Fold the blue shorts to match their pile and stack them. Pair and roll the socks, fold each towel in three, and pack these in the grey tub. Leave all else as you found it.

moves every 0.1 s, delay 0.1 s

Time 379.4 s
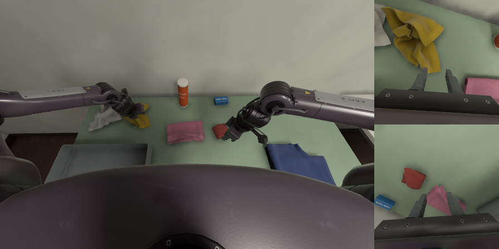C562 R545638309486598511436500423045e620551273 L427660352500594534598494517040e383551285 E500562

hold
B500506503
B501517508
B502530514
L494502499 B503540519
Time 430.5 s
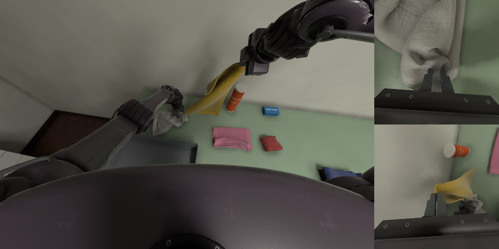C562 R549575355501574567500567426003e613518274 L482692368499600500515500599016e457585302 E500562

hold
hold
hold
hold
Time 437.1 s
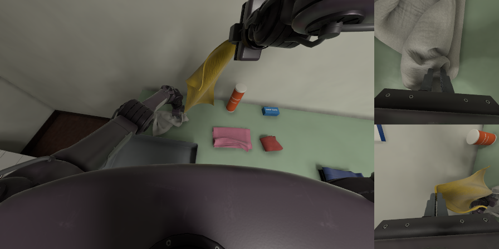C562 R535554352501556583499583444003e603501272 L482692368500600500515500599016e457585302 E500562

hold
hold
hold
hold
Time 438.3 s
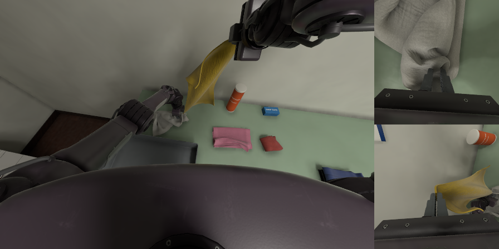C562 R535554352501556583499583444003e603501272 L482692368500600500515500599016e457585302 E500562

hold
hold
hold
hold
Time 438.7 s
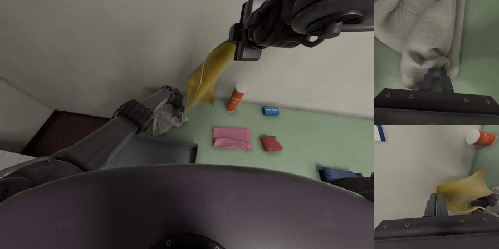C562 R535554352501556583499583444003e603501272 L482692368500600500515500599016e457585302 E500562

hold
hold
hold
hold
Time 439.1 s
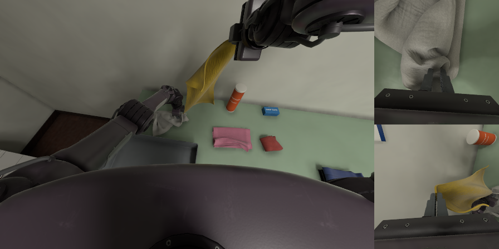C562 R535554352501556583499583444003e603501272 L482692368500600500515500599016e457585302 E500562

hold
hold
R501497499
R502495499502500500500
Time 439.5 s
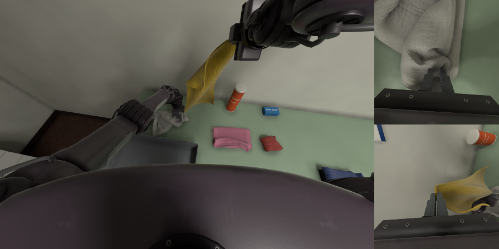C562 R535554352501556583499583444003e603501271 L482692368500600500515500599016e457585302 E500562

R503493498503500500500
R504492498503501500500
R505491498503501499500 L497502496
R505491498503500499500
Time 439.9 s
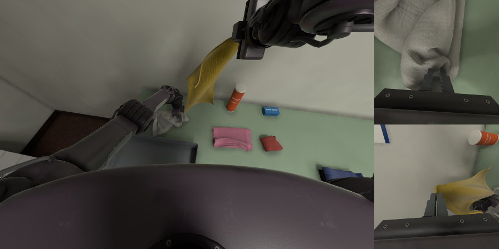C562 R537551352501554584499584446003e605502270 L482692368500600500515500599016e457585302 E500562

R504491498503500500500
R504490498503500500500
R505490498503500499500
R505491498503500499500
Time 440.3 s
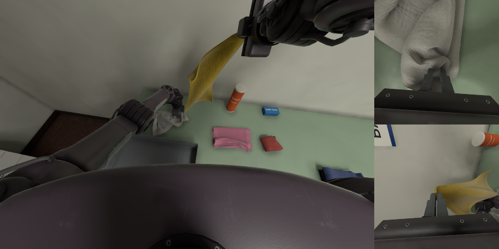C562 R539548352501551586499586449003e607503267 L483692368500600500515500599016e457585302 E500562

R504490498503501500500
R504490498503501500500 L496502495
R503491498503500499500
R502493498503500499500
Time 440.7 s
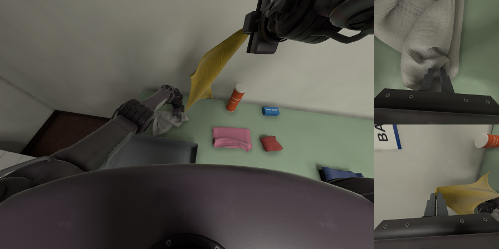C562 R542545351501548588499588452003e609505265 L483691368500600500515500599015e457585302 E500562

R501496498
hold
hold
hold
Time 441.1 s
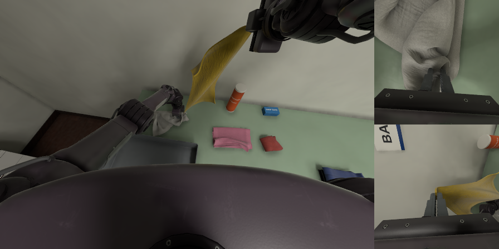C562 R542544351501547588499588453003e610505265 L483692367500600500515500599016e457585301 E500562

hold
hold
hold
hold
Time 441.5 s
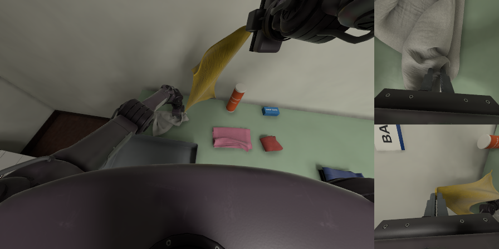C562 R542544351501547588499588453003e610505265 L483692367500600500515500599016e457585301 E500562

hold
hold
hold
hold
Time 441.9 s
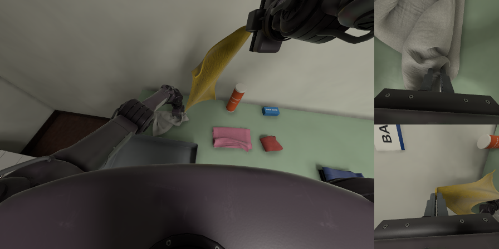C562 R542544351501547588499588453003e610505265 L483692367500600500515500599016e457585301 E500562

hold
hold
hold
hold
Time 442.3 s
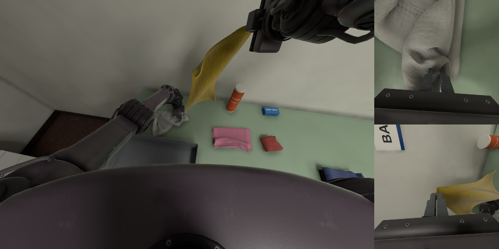C562 R542544351501547588499588453003e610505265 L483692367500600500515500599016e457585301 E500562

hold
hold
hold
hold
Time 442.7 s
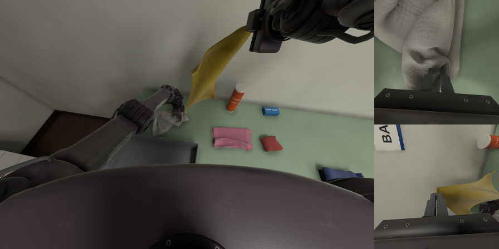C562 R542544351501547588499588453003e610505265 L483692367500600500515500599016e457585301 E500562

hold
hold
hold
hold
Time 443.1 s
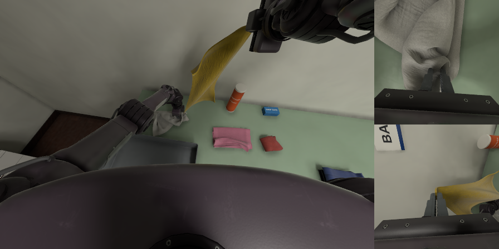C562 R542544351501547588499588453003e610505265 L483692367500600500515500599016e457585301 E500562

hold
hold
hold
hold
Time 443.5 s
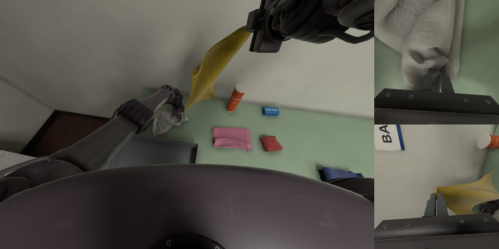C562 R542544351501547588499588453003e610505265 L483692367500600500515500599016e457585301 E500562

hold
hold
hold
hold
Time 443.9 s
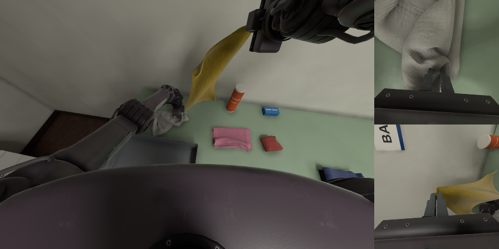C562 R542544351501547588499588453003e610505265 L483692367500600500515500599016e457585301 E500562

hold
hold
hold
hold
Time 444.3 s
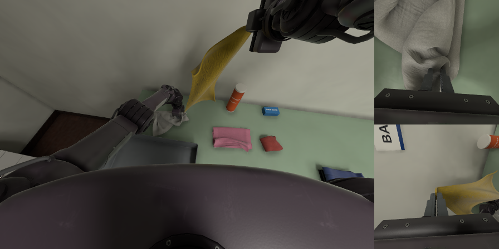C562 R542544351501547588499588453003e610505265 L483692367500600500515500599016e457585301 E500562

hold
hold
hold
hold
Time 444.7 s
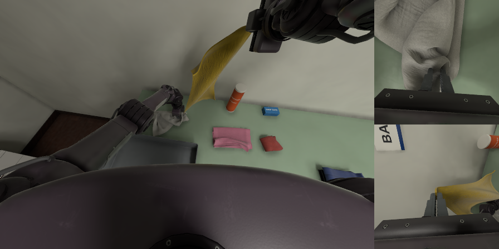C562 R542544351501547588499588453003e610505265 L483692367500600500515500599016e457585301 E500562

hold
hold
hold
hold
